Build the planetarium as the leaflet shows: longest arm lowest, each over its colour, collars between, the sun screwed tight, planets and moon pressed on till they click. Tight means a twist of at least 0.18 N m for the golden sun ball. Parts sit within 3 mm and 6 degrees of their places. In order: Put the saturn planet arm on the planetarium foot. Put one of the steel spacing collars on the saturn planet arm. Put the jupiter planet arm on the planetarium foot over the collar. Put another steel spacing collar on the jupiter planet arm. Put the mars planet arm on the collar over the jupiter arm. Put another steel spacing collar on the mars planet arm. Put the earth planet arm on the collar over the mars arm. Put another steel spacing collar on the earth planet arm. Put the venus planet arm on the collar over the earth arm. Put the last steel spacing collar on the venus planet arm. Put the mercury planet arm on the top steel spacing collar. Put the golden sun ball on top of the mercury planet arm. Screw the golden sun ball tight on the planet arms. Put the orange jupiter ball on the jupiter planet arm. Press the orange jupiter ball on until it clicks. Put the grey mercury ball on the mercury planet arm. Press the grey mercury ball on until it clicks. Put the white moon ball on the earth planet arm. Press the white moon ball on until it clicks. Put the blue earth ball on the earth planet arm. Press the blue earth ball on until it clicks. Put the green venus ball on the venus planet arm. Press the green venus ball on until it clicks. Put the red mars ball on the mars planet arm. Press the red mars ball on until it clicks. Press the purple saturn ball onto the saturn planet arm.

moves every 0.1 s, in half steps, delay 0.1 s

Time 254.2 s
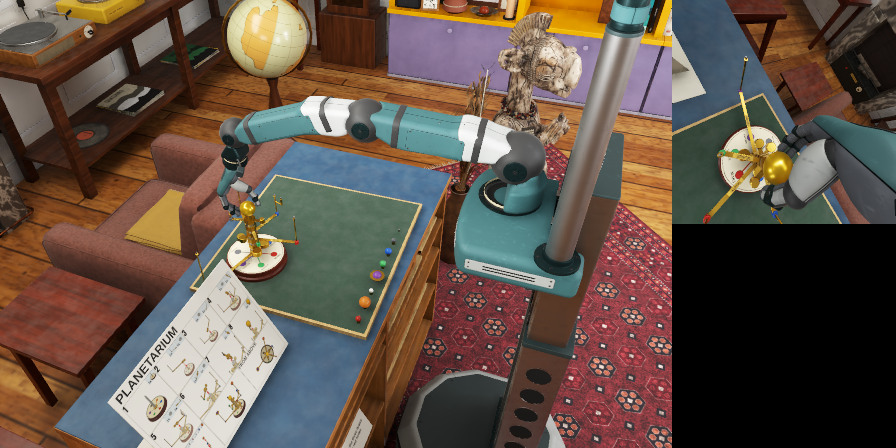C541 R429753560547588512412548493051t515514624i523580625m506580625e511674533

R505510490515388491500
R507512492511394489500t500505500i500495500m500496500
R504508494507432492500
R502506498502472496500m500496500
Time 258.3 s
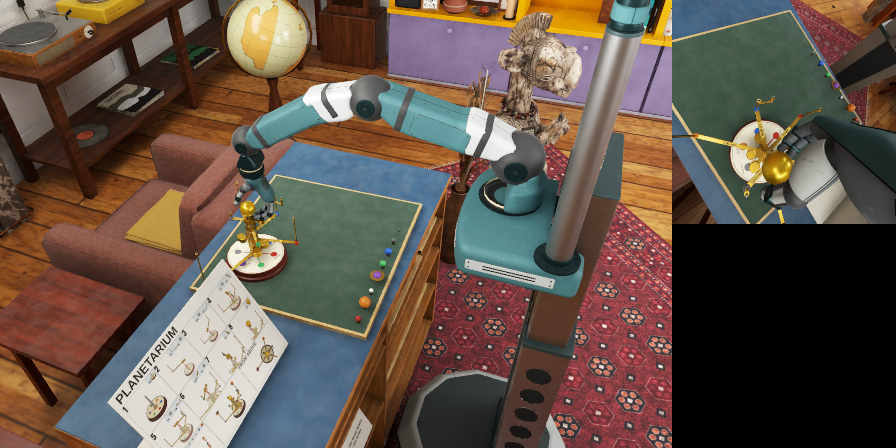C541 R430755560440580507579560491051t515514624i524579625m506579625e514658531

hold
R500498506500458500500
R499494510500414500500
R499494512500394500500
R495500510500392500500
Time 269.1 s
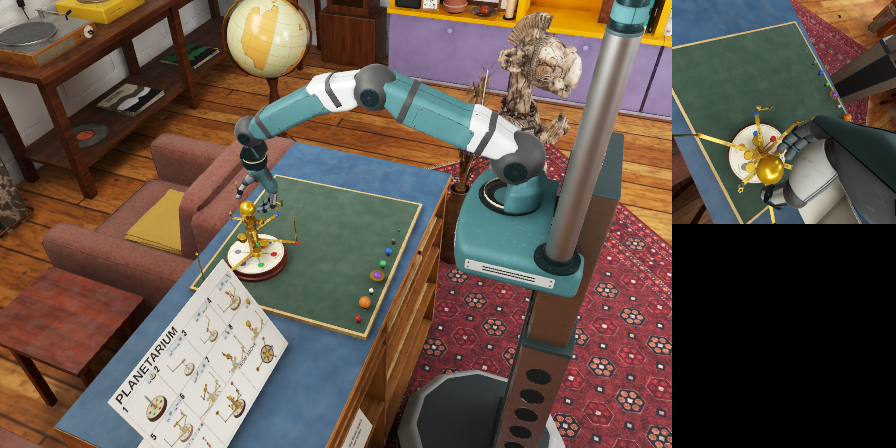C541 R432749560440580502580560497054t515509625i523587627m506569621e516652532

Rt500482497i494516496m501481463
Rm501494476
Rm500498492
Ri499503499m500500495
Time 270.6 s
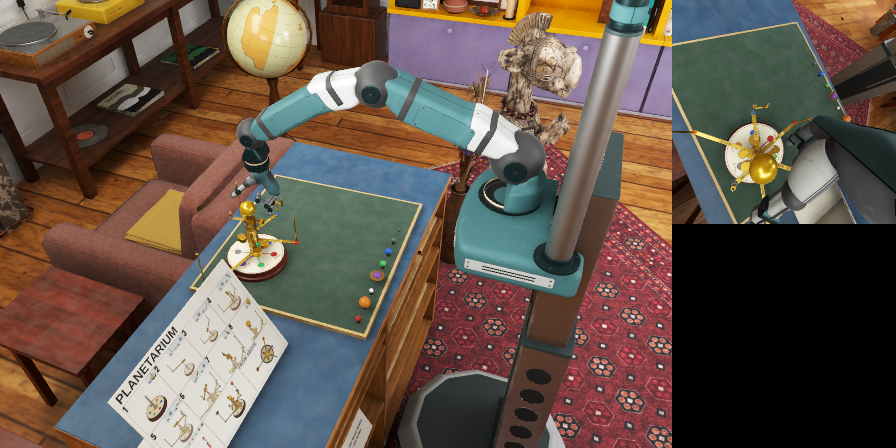C541 R434749557440580500580560500061t515496624i515601625m506544574e518648530

R584508420507428513500t500510500i500490500
R594514425511414517500t500513500i500488500
R597522433515408519500t500512500i500488500
R597528439519406517500t500503500i500489500
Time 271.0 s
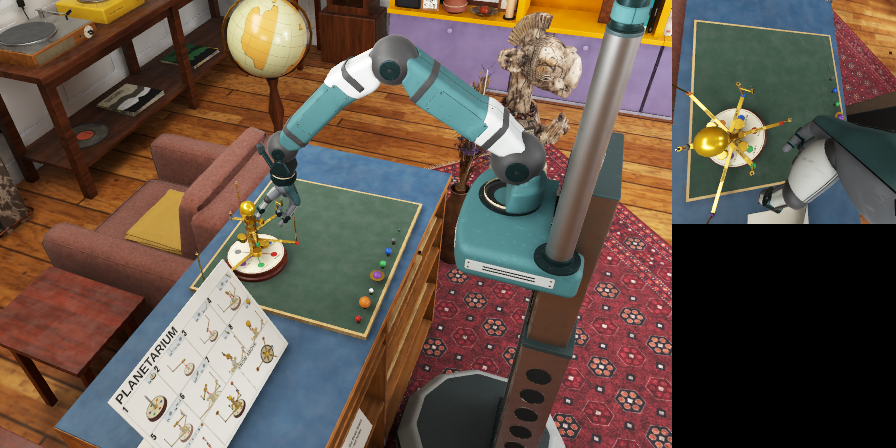C541 R452750538439574471559567545035t515514625i515584626m506544574e529628523

R592534446523404518500t500502500i500495500
R588538450527404516500t500502500i500495500
R584542454531406514500
R581546456533406512500t500502499i500496499
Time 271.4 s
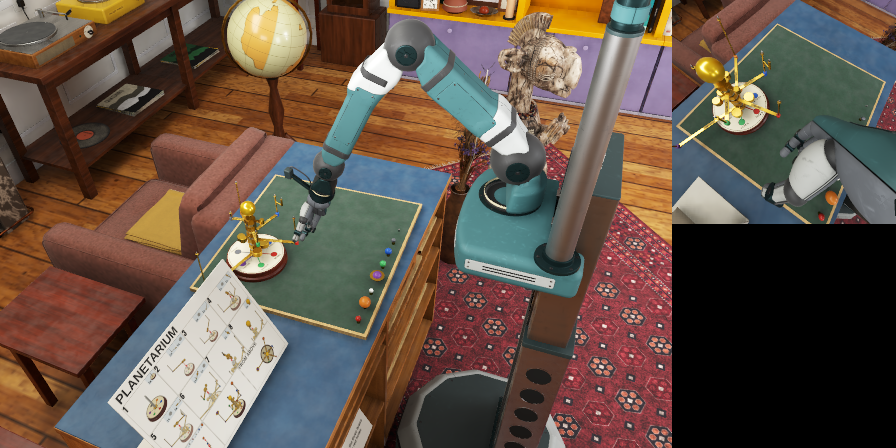C541 R472757526459575448507560580027t515518625i516575626m506543574e533624521

R577550459535408513500t501510498i501488498m500500498
R573554459539410513500t500501500i499500500m501500500
R571558461541412513500m500500501
R571562463543412513500i499506501m500500501
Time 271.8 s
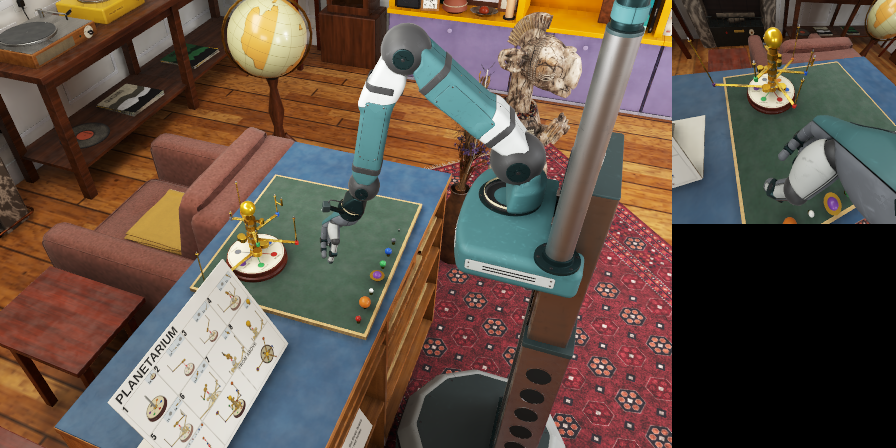C541 R487766519483585450456539581017t516524624i516568624m506543573e530627520

R569566465545414513500
R562566468545420513500
R554562472539432511500
R542554479531446510500
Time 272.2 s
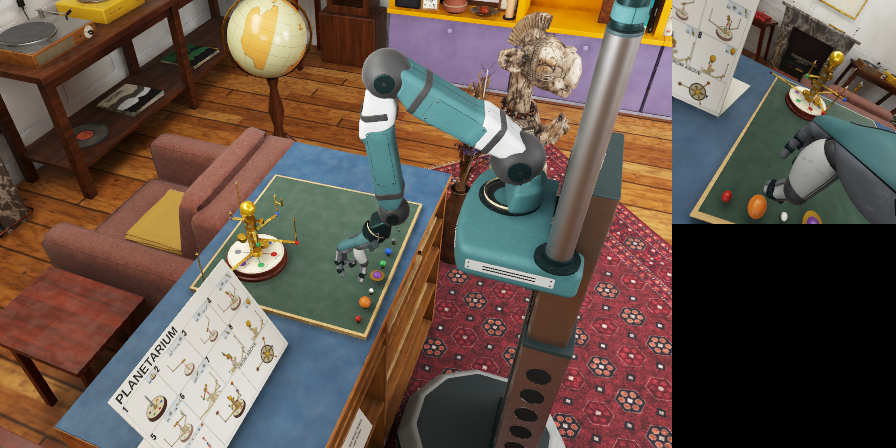C541 R503781513499598478410509542023t515520625i515574625m506543574e517644517

R529542484524464508500
R519530491514478505500
R508516495506490502500
R502508498502496500500
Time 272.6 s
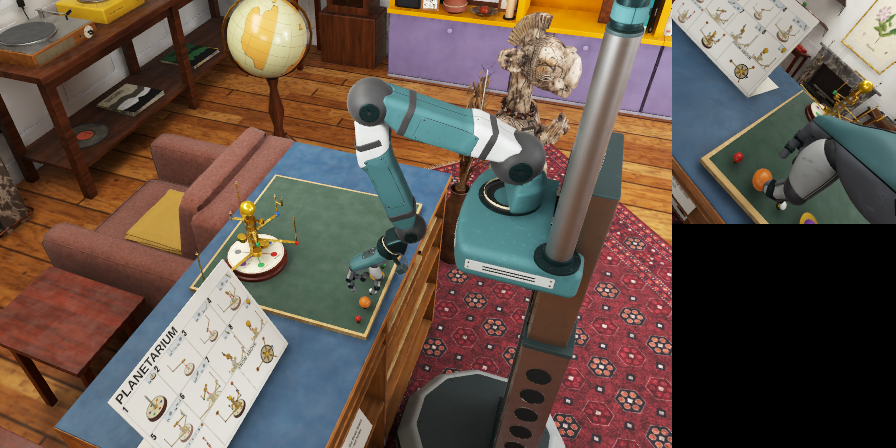C541 R509788511499600492402500521023t515520625i515574625m506543574e513652516

hold
R500502500
R500504500
R500514500
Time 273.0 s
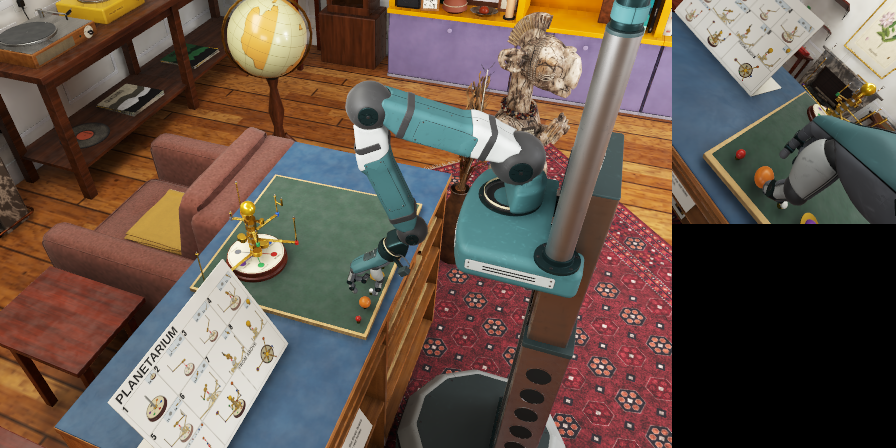C541 R509789511499600493402500519023t515520625i515574625m506543574e512653515

R500526500
R498536500
R498542500
R500538500
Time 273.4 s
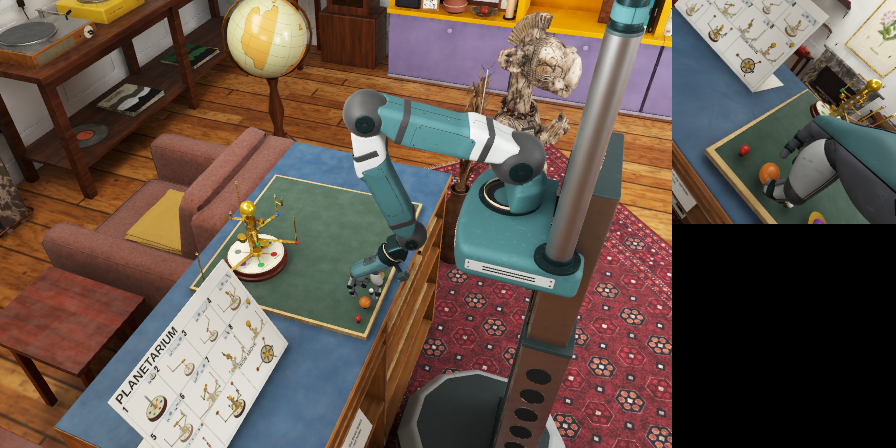C541 R509794511499600493402500519023t515520625i515574625m506543574e511658515

R502528500t500507500i500495500
R500516500
R500510500i500495500
Rt500506500i500494500
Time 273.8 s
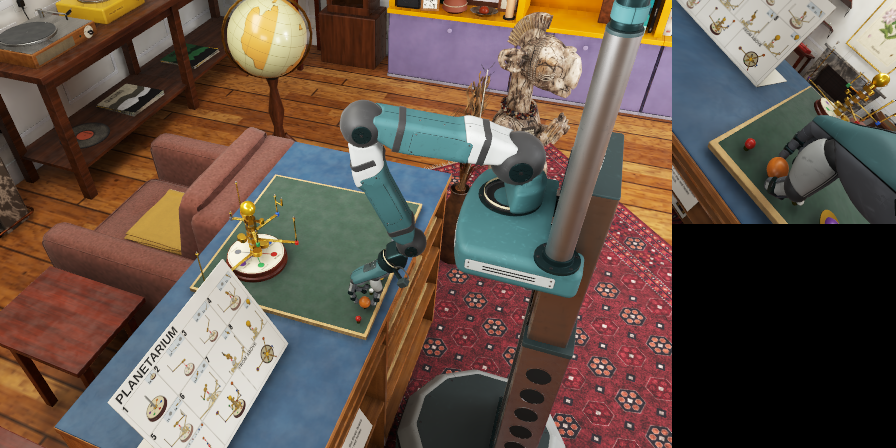C541 R509799511499600493402500519017t515525625i515570626m506543574e509664516

R500504502t500503499i500497499
Rt501508498i501493498m500500498
Rt501512497i502489497m500500497
Rm500500497
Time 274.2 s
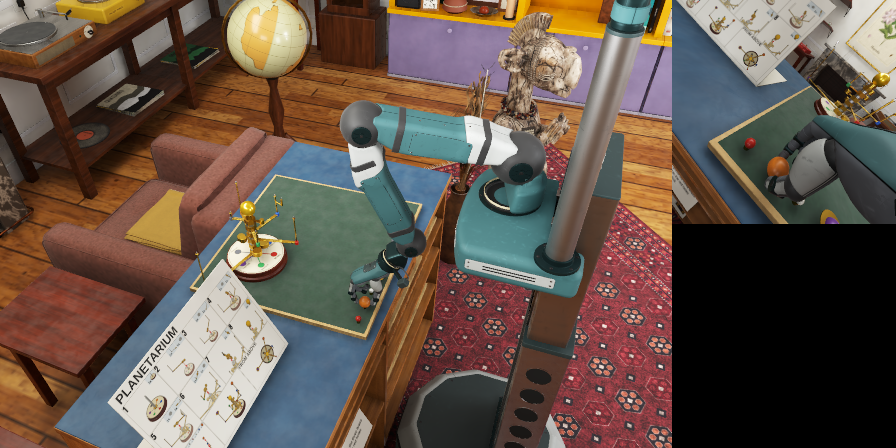C541 R509799511499600493402500520015t515526625i515569625m506543573e509665516

Rt501512497i501489497m500500497
R500502500m500500497
R500490500m500500497
R498476500m500500497
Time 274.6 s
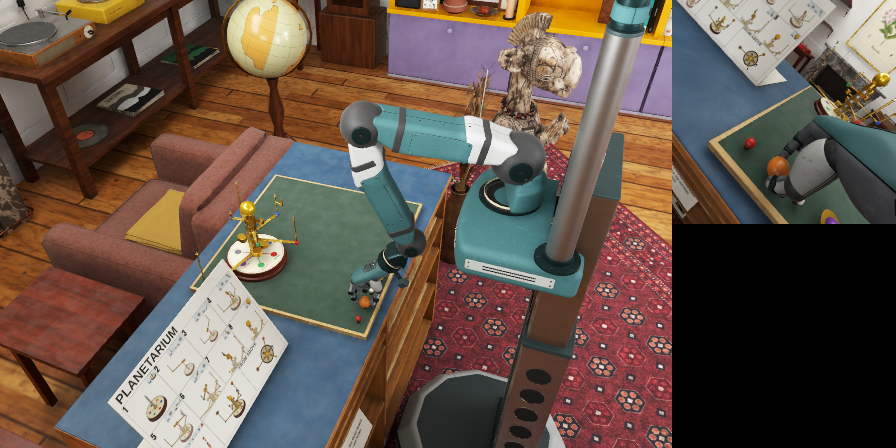C541 R509799511499600493402500520014t515527624i515568625m506543569e509665516

R496460506500502500500
R493450512500504500500m500500497
R485444519500506500500
R476440528500508500500m500500497
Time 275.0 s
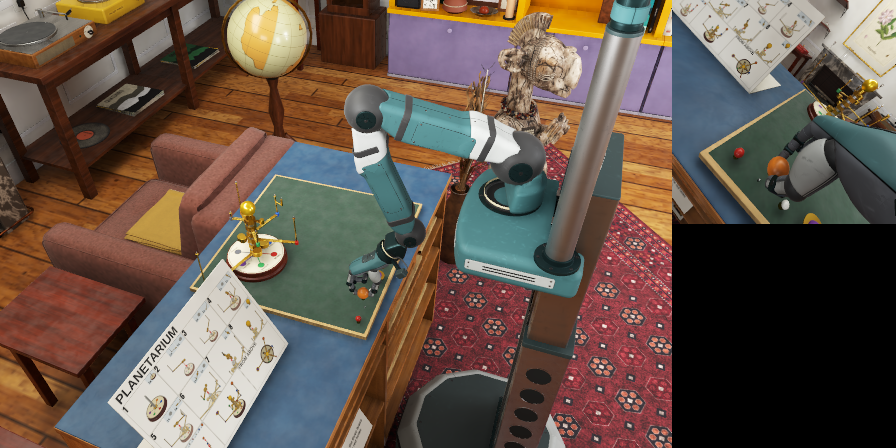C541 R507790512498600493402500521014t515527624i515569625m506544566e512656516

R471440534500510500500
R469444538500510500500
R467446540500510500500m500501499
R465448542500510500500
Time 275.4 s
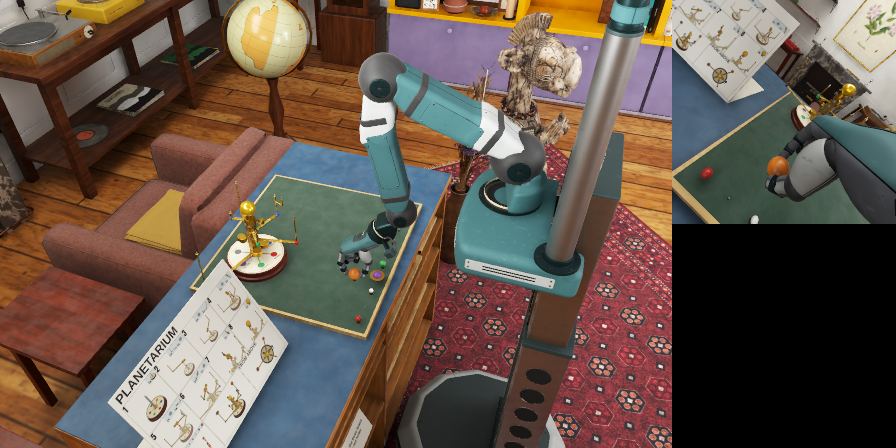C541 R500776520498600493404500529014t515527624i515569625m506544564e522637521

R463450543500510500500
R463452545500510500500
R461454545500510500500
R459456547500508500500
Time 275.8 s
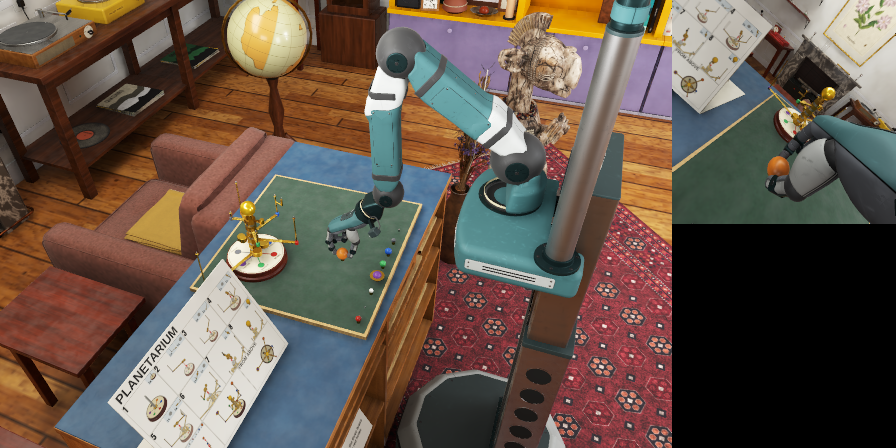C541 R493765529497600493407500536015t515527624i515569625m506544563e531627524

R459458547502508500500
R458460549502508500500
R456462549500508500500
R454464549500508500500
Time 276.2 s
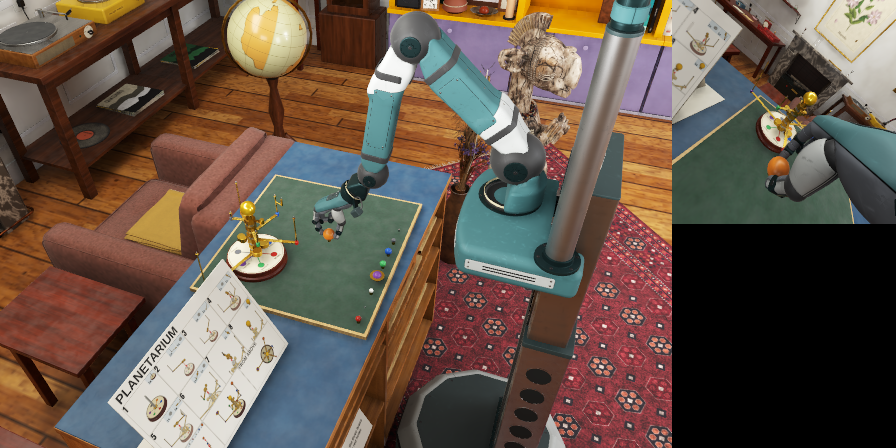C541 R484757539497600494409500541015t515527624i515569625m506544563e537621526

R454466549500508500500
R452468551500508500500
R452472551500506500500
R450474553502506500500
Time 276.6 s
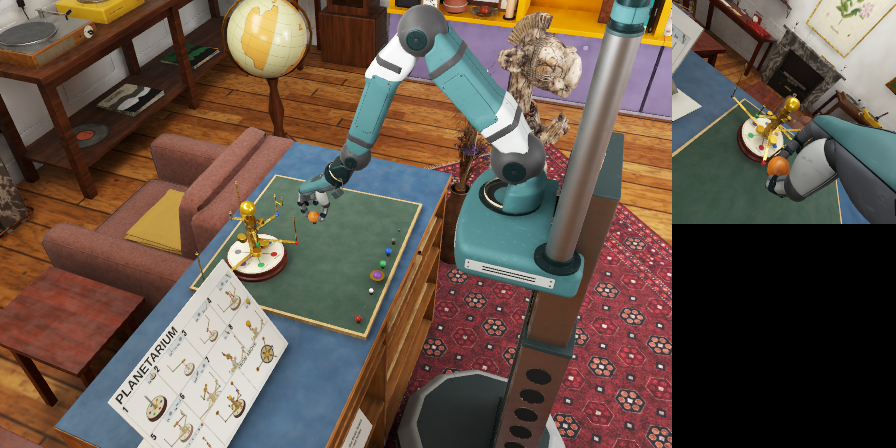C541 R475750547497600493411500545015t515527624i515569625m506544563e539620527

R450476553502506500500
R448478552500506500500
R446482552500506500500
R446484552
